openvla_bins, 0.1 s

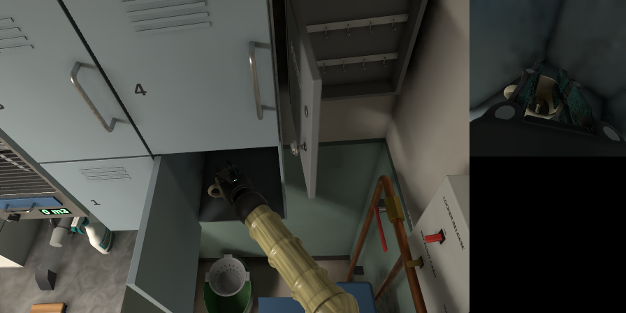R -30 50 1066, -32 -36 87, 89 -43 15, 29. Camera 981, -16 -59 -79

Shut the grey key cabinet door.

128 125 120 128 128 128 67
